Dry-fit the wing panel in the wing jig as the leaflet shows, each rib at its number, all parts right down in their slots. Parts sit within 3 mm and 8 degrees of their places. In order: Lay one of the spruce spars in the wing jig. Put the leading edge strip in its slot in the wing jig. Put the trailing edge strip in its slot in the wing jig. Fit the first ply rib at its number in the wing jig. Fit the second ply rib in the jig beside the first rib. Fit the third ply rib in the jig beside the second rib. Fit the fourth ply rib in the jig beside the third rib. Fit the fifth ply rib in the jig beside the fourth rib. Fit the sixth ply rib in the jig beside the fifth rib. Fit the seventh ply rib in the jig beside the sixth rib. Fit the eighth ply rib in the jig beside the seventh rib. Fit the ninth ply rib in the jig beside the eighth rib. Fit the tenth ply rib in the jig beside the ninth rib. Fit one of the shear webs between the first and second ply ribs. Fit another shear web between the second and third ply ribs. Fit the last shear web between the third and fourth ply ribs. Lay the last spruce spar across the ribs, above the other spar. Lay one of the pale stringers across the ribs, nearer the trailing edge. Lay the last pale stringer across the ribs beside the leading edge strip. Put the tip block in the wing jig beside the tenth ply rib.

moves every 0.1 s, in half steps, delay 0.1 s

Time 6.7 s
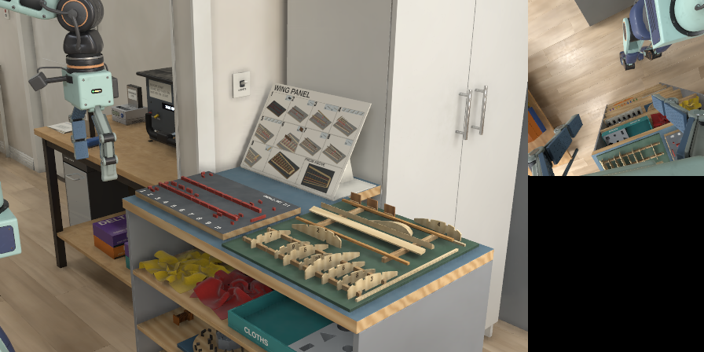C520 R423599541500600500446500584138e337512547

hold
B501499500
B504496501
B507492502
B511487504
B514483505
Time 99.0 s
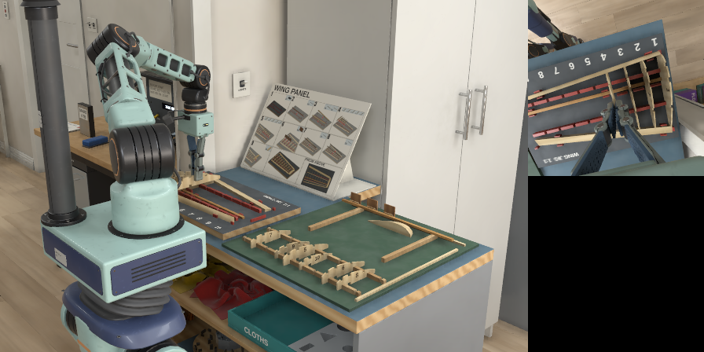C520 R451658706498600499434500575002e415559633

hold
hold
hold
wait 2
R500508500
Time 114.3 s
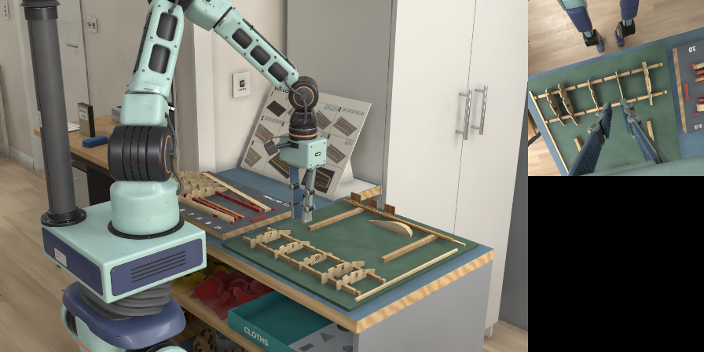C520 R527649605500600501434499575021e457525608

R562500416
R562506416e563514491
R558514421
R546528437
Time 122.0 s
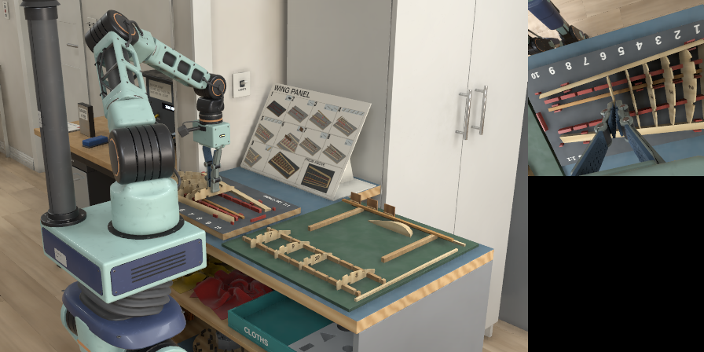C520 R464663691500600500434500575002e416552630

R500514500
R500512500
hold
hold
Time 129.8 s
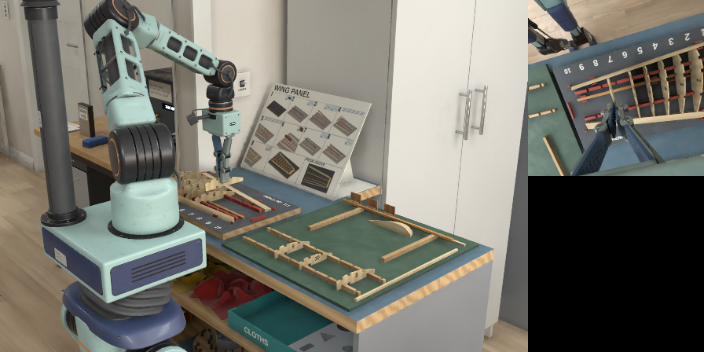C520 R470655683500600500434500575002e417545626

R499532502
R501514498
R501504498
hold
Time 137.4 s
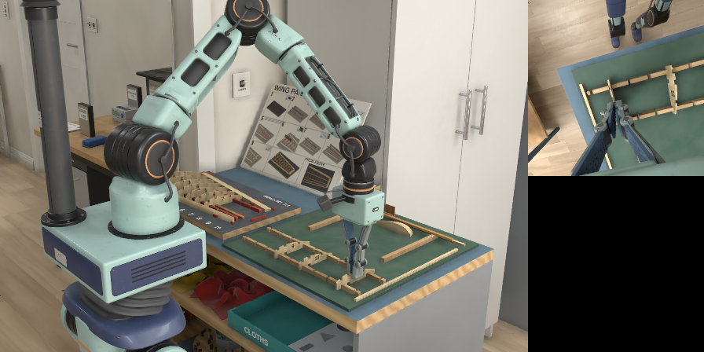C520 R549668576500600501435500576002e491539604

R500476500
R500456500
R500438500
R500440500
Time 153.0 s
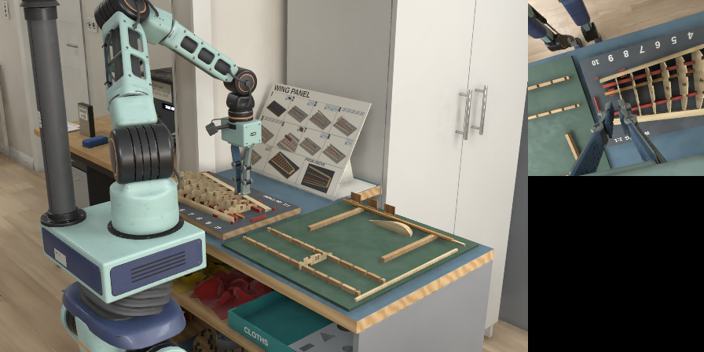C520 R488651661500600501434499575015e426535619

R554490415e534470478
R557498414e539478482
R554498415e541480483
R555498413e542482486
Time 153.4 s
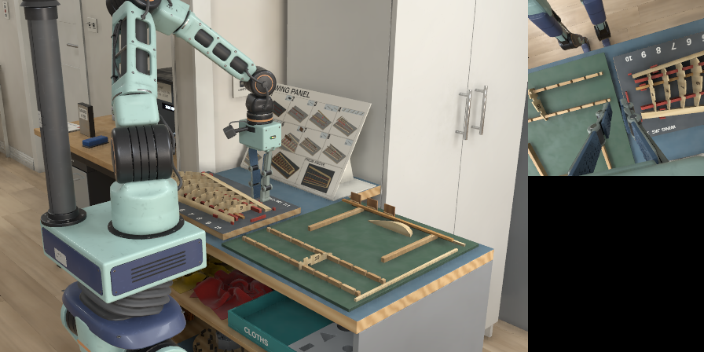C520 R500649642500600502434499575021e434529614

R555500413e543486487
R557500414e548488486
R557500414e548492486
R555500413
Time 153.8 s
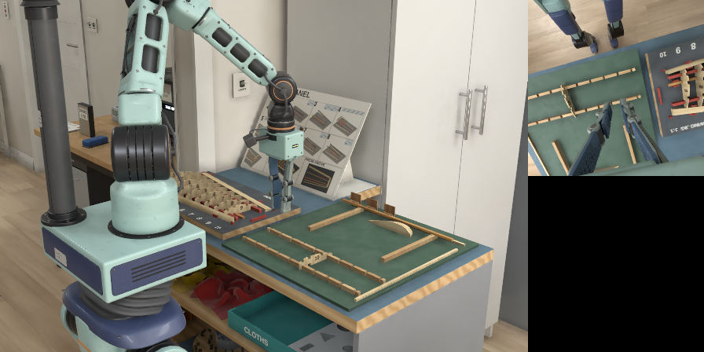C520 R513649623500600502434499575021e445525611

R555502413
R557506414
R551514420e558508498
R541530438
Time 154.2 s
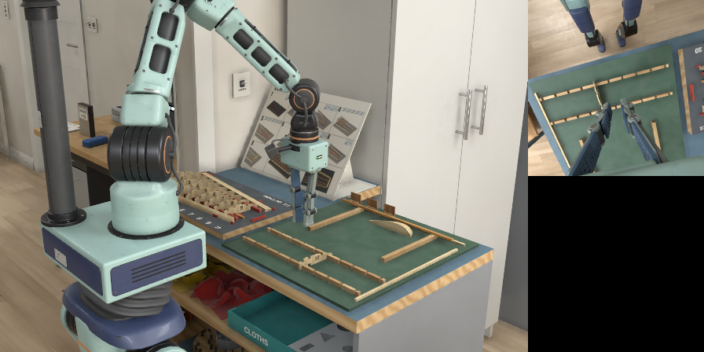C520 R525651604500600502434499575021e458525608

R527540460
R514538480
R503526493498502499500
R498512499
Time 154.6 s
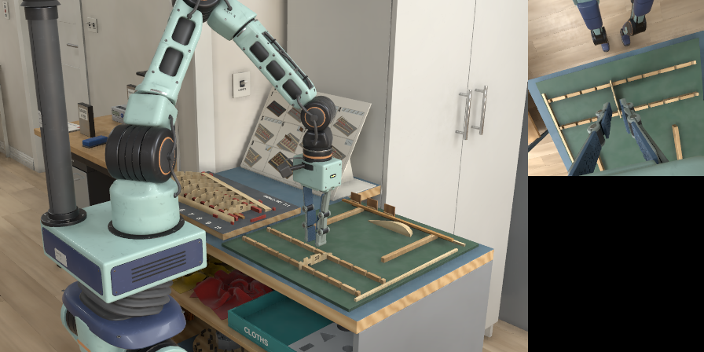C520 R529659598500600501434499575021e466529610

R499504502
hold
hold
hold
R500510500
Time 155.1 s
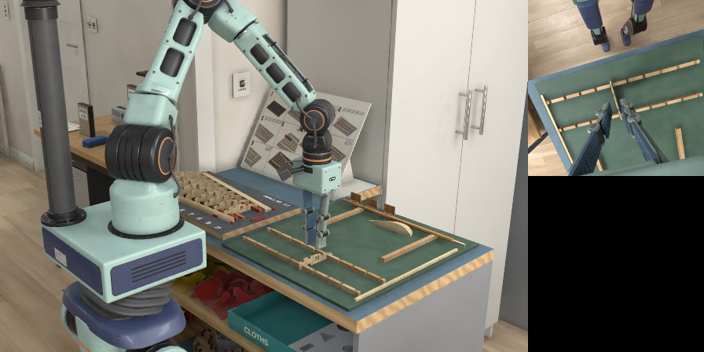C520 R529659598500600501435500576021e466529610

R500524500
R500534500
R500536500
R500526500
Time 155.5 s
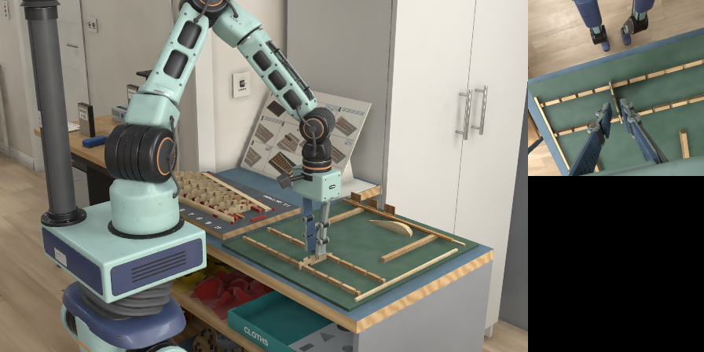C520 R529667598500600500435500576021e470532612

R500516500
hold
hold
hold
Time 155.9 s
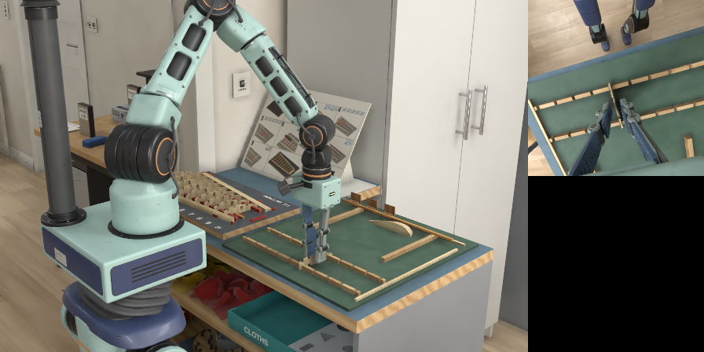C520 R529668598500600500435500576021e472533612

R500500500500500500479
hold
hold
hold
hold
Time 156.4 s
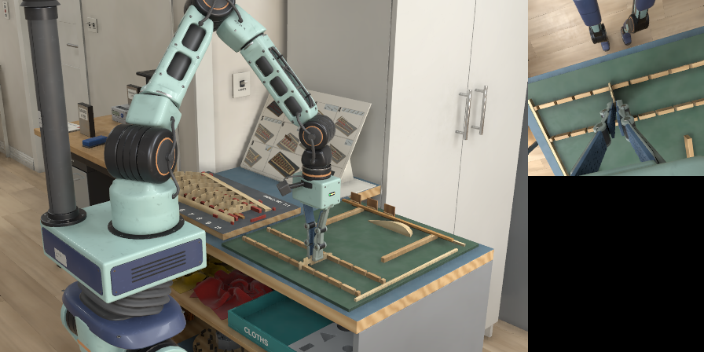C520 R529668598500600500435500576002e472533612

hold
R500492500
R500476500e483490499
R500456500e470482493
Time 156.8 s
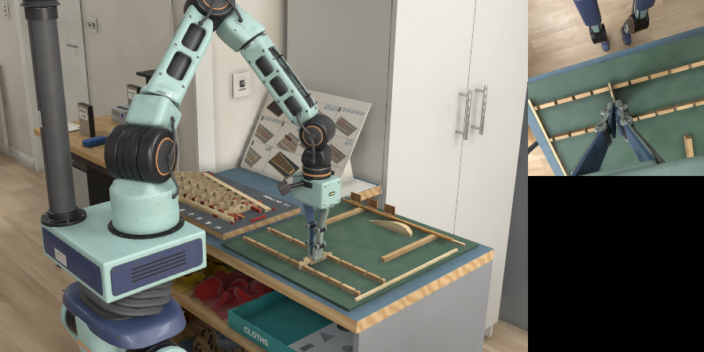C520 R529665598500600501435500576002e470532612

R497438501e464472484
R498440499e466474483
R500458500
R502478501
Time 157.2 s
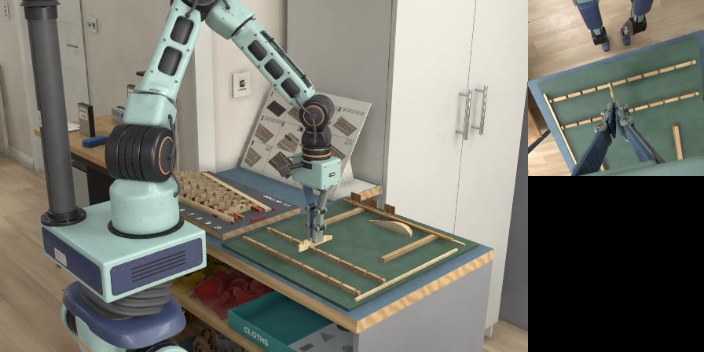C520 R529654598501600501435500576002e463526608

hold
hold
hold
R494488508
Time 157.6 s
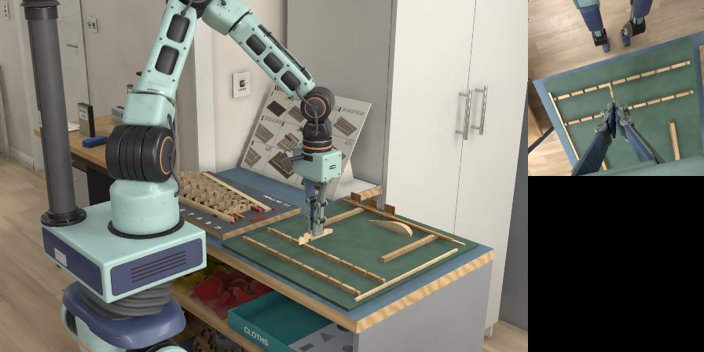C520 R529653598500600500435500576002e463526608

R486476520
R470474546
R457482571
R448488586e439500514
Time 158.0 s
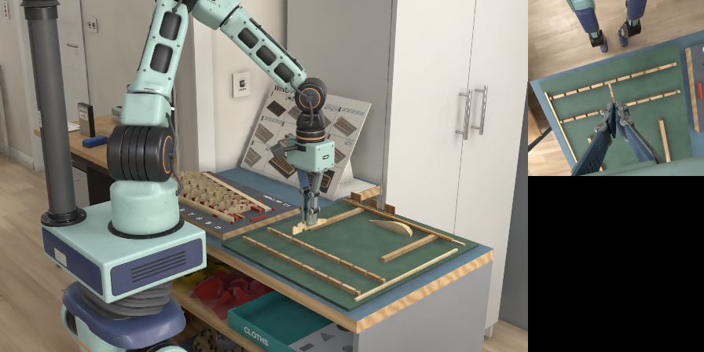C520 R523648608500600500435500576002e454524607

R445494587e442506518
R444500589e447508516
R444500589e452510514
R444500589e454512514
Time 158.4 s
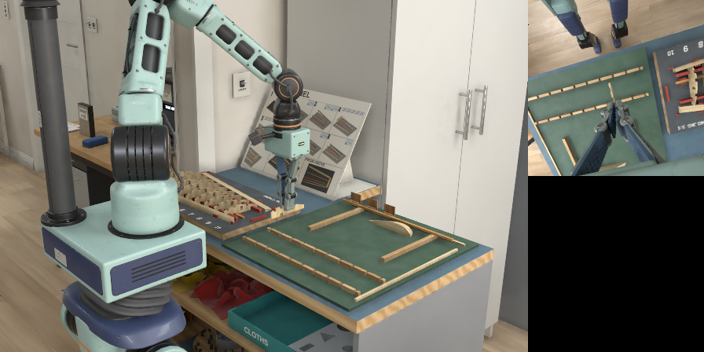C520 R509647630500600500435500576002e441526611

R444502589502498501500e458516516
R446502590e459518517
R447504588e463522518
R445510587e466526522
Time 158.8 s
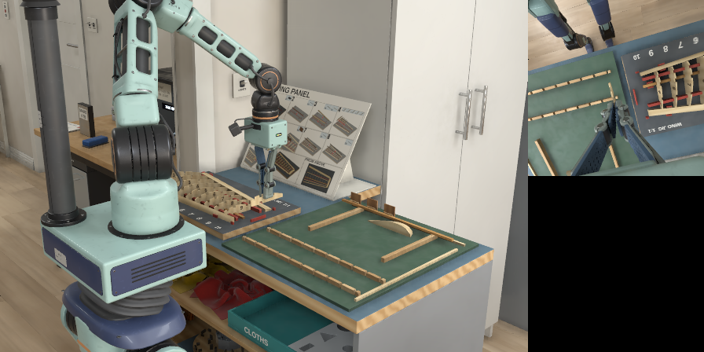C520 R498647647500600500434500575002e431530616

R450520583e471530526
R466540557
R483556528
R496548509
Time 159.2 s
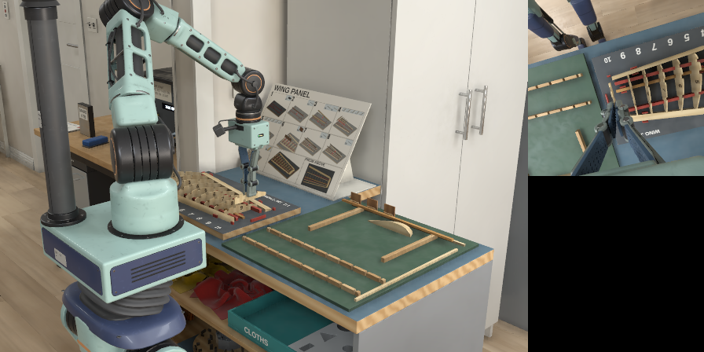C520 R490657661500600500434500575002e427537622

R500530500
R502514496
hold
R500500500
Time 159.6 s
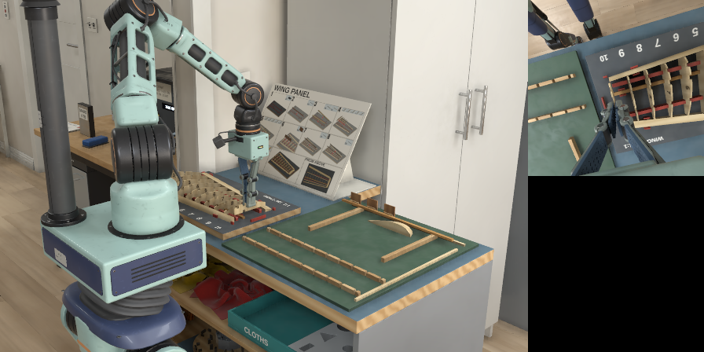C520 R490660660500600501434499575002e428539624

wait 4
R500508500
R500516500
R500520500
R500518500
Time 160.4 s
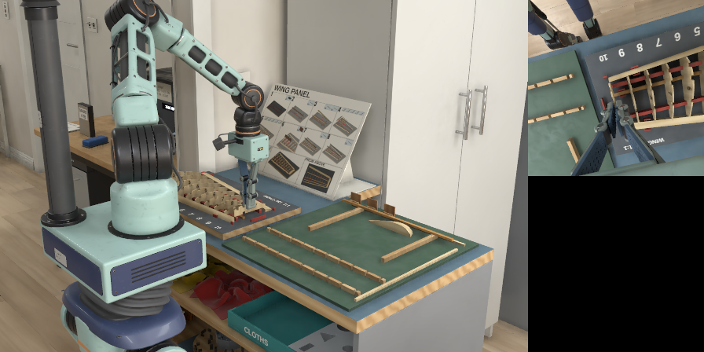C520 R490663660500600501434499575002e429540625

R500514500
R500510500
hold
hold
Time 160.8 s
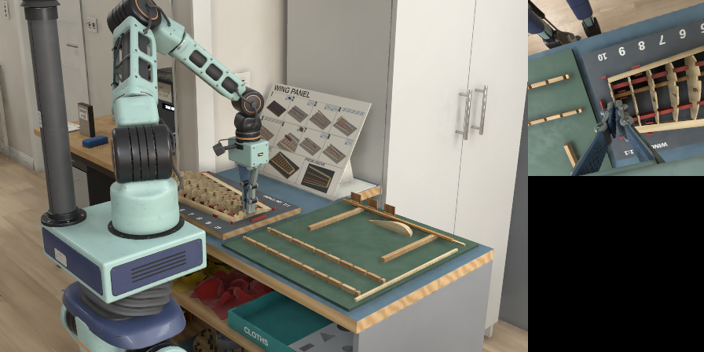C520 R490665660500600501434499575002e430541626

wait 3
R500500500500500500514
R502500501500500500506
hold
hold
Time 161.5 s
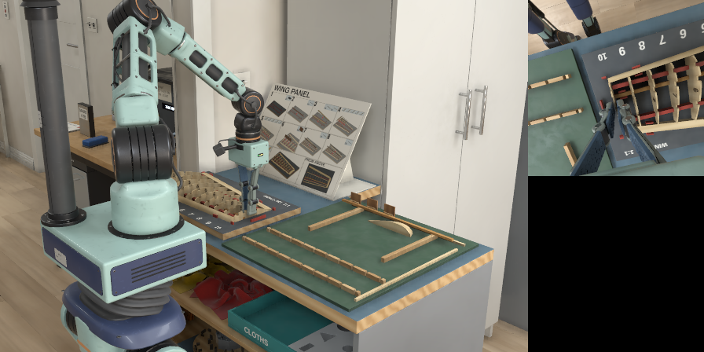C520 R490665660500600501434499575012e430541626

hold
hold
R500490500
R500476500
R500452500e486482483
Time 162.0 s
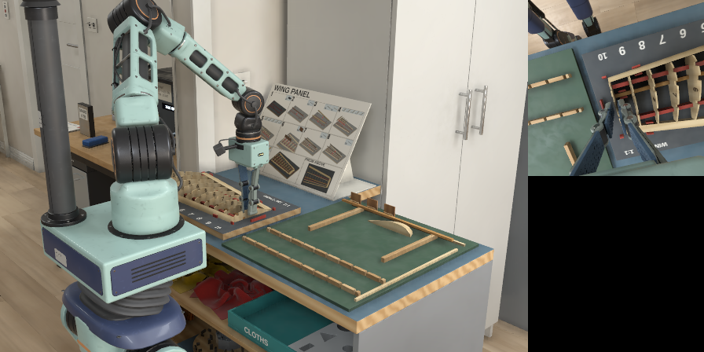C520 R490663660500600501434499575012e429540624

R505436502500496500500
R537440510500482500500
R576458517500466500509
R598478522501456498500
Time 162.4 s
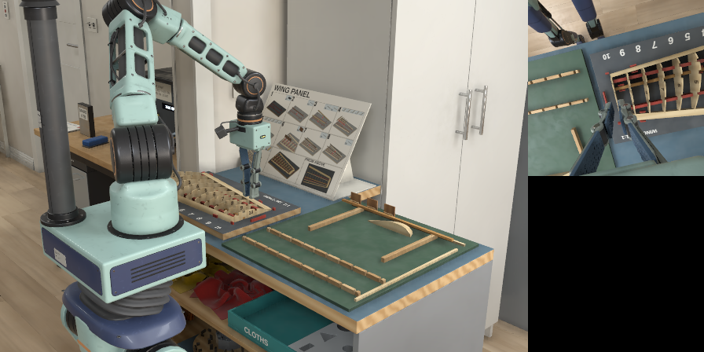C520 R495651662500600501427499568012e434536622

R602492522501450498500e575522523
R604498523501444498500e579530525
R603502525502442496500
R605500525502438496500
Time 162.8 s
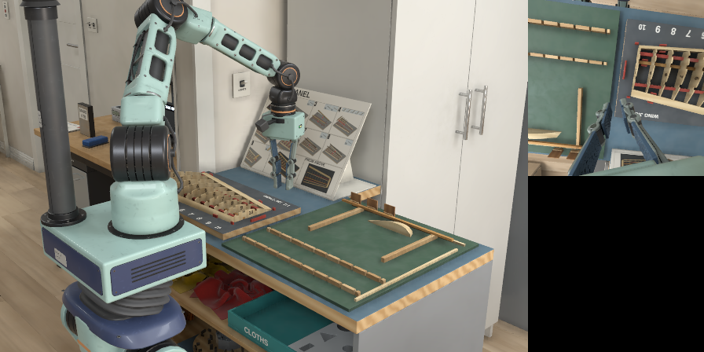C520 R518649667501600501406500534021e452542627

R603500525502436496500
R603502525502438495500
R603502525502440495500e582546502
R605500525502440496500e585556497
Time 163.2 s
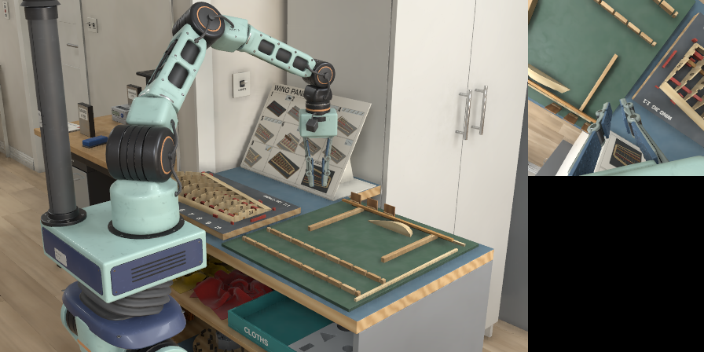C520 R541649673503600503401503487021e471551628

R602502526502442496500e589564492
R597506524502450496500
R590512523502458496500
R577526519502464496500
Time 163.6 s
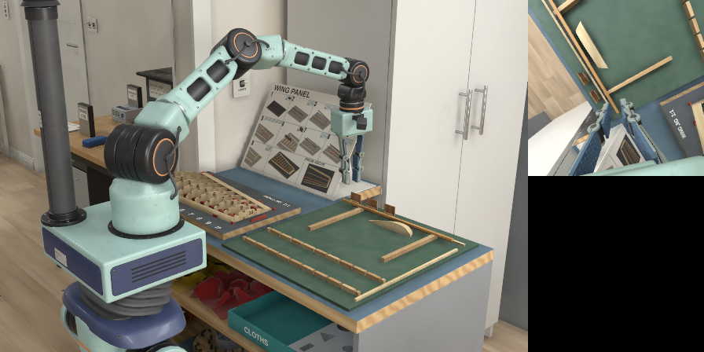C520 R563649678503600503415505448021e493569625

R560540514502472496500
R533542510503484497500
R512532508
R502518505
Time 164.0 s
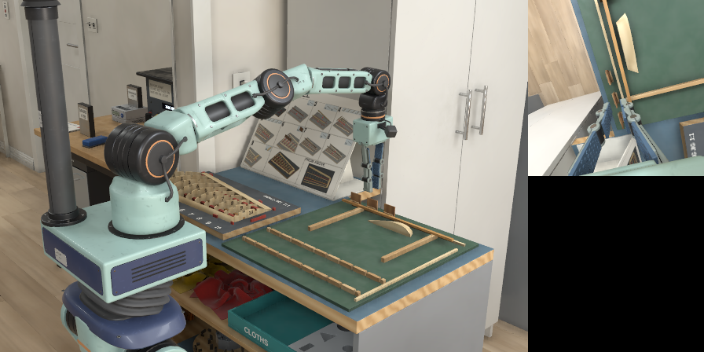C520 R574658680504600505425506434021e503584621

hold
hold
hold
hold
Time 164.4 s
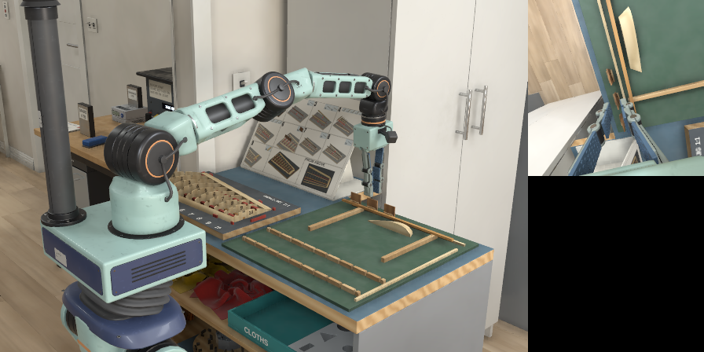C520 R574659680505600505425507434021e503584621

R500510500
R501522498
R500532500
R500534500
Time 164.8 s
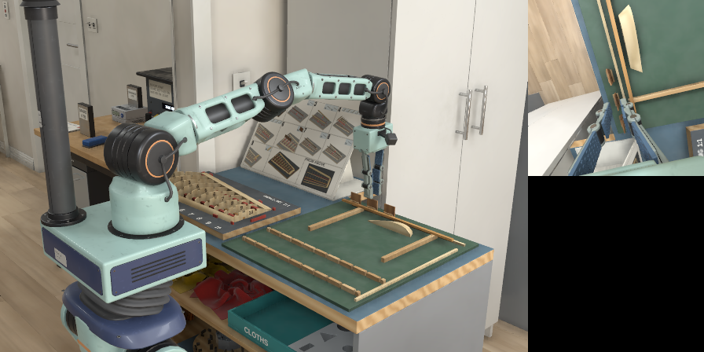C520 R574663680505600505425507434021e503585621

R502526501
R500514500
R500506500
hold
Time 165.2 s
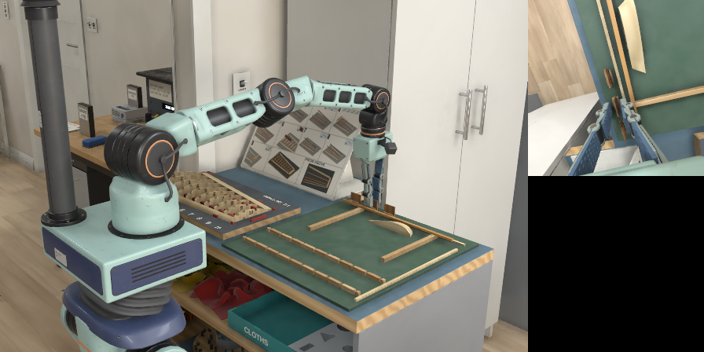C520 R574667680505600505425507434021e503587622

hold
R500500500500502500479
hold
hold
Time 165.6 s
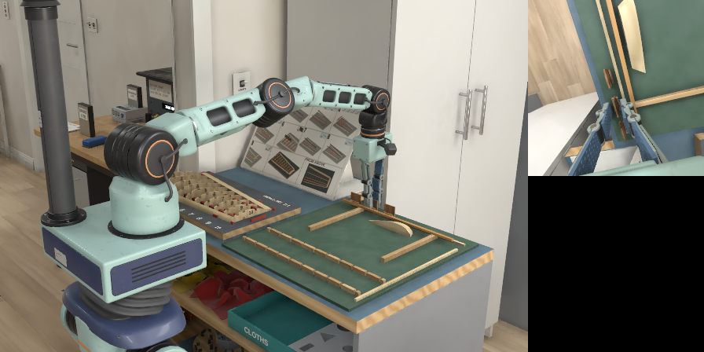C520 R574667681505600505424507435017e503588622

hold
hold
hold
R502498501
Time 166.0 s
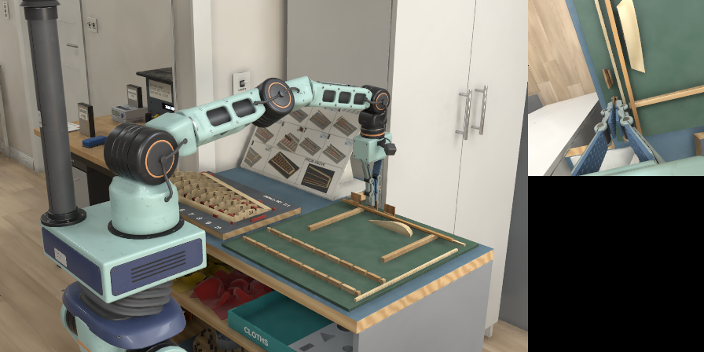C520 R574667680505600505424507435002e503588622

R502484501
R502464501
R502444501
R498436499
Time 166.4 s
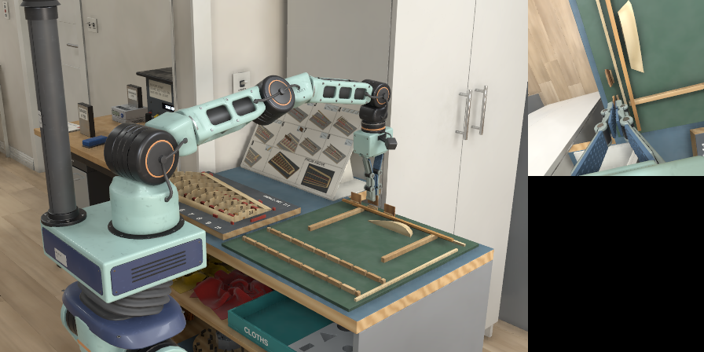C520 R574658681505600505424507435002e503584621

R498448499
R498468499
R500488500
hold
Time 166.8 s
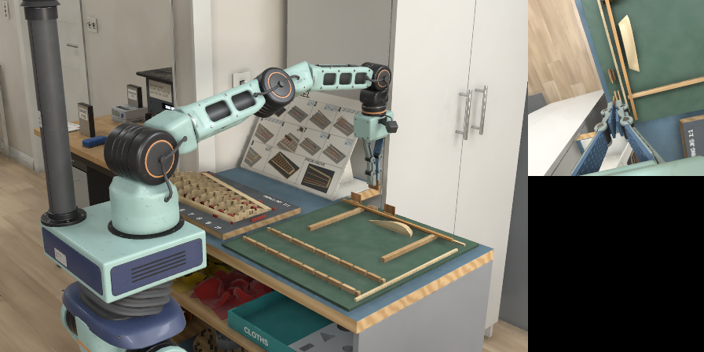C520 R574651680505600505424507435002e503582620

hold
R490488502
R477476507500502500500
R446472517498504499500
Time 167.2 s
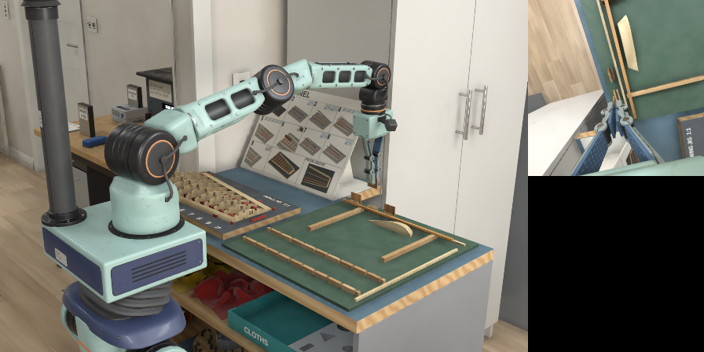C520 R572649681505600506424507435002e501577622

R419480523497506501500e417426537
R402488528499508502500e408432538
R399494529499508502500
R400498527497508501500
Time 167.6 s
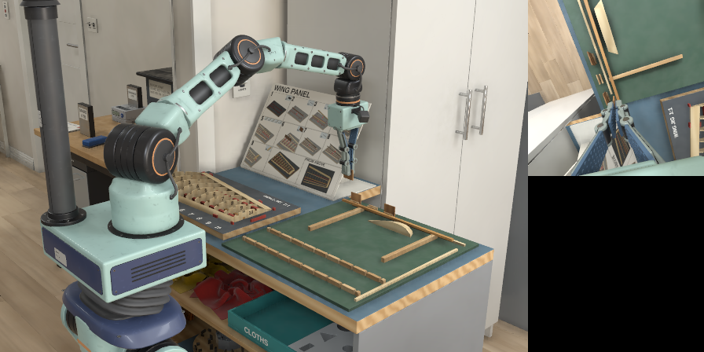C520 R551646687504600505421506440002e482562629

R399498529497510501500
R399498529499510502500
R399500529499510502500
R399500529498512504500
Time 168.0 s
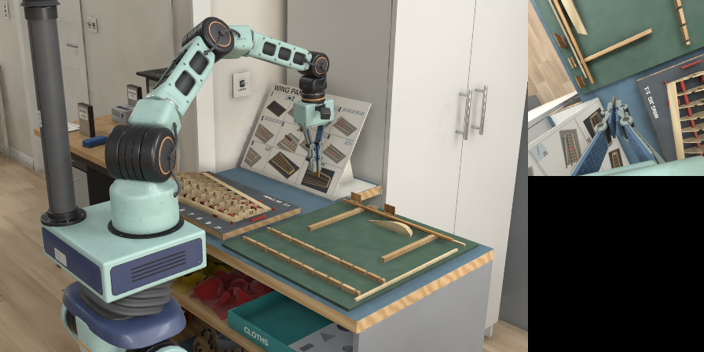C520 R529646693504600504416506446002e465554632

R400500532498512504500e436490511
R398500531499510502500
R398500531499510502500
R399498529499512502500
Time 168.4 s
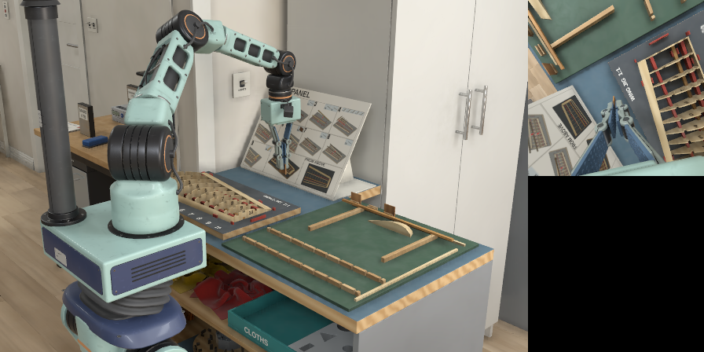C520 R504646701503600503411504454002e451551633

R398500531498512504500
R401502530498512504500e446506504
R401502530499512502500
R396500530499510502500
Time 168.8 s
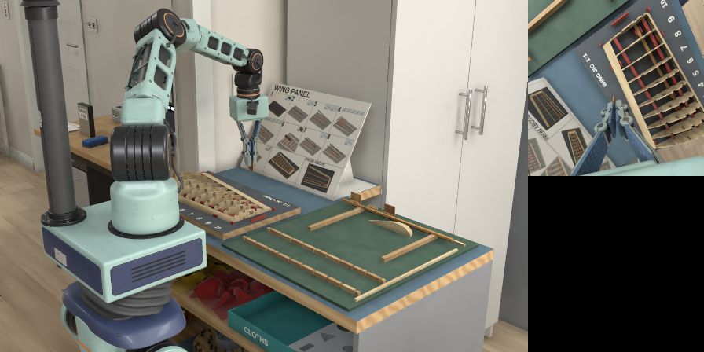C520 R484646706502600502408502462002e439551633

R398498531499510502500
R401500530499510502500
R401500530499510502500
R401502530499510502500e456522504
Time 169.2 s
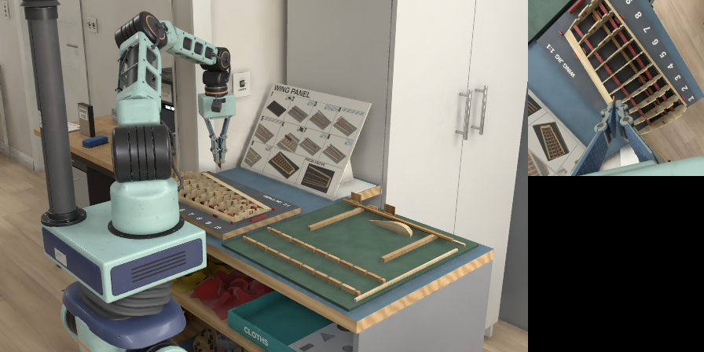C520 R462646713501600501405501469002e429553634

R398502531499510502500e456526504
R400506532499508502500e464528506
R405510530501506503500e470530508
R419522525501506503500
